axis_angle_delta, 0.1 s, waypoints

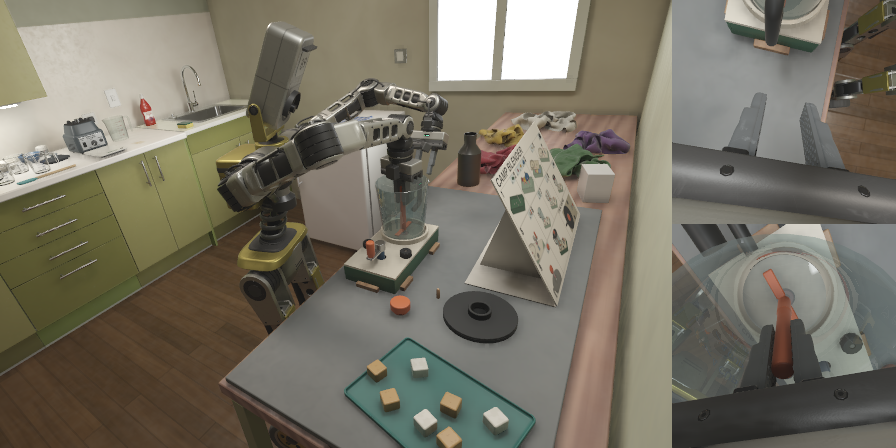R 428 -10 1116, 0 2 -100, 86 -51 -1, 14. L 459 189 1127, -14 -49 -86, -96 28 0, 33. Base. Camera 620 -995 1589, -34 82 -47, 94 32 -12

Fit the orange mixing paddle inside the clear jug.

right position: 0.0 0.0 -0.5; gripper: 0.0
left position: 0.0 0.0 0.0; rotation: 0.11 0.83 0.54 0.3
base: 0.0 0.0 0.0
